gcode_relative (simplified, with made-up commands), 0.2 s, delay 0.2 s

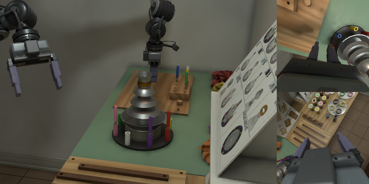R 371 -335 1197, 56 -32 -77, -50 -87 0, 94. L 355 319 1015, 0 0 -100, 50 -87 0, 29. Camera 1033 -952 1561, -47 79 -39, 86 52 2

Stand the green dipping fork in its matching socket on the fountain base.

T2 G91 G1 X8.2 Y45.5 Z0.9 A-0.1 B0.1 C14.8 S29.3
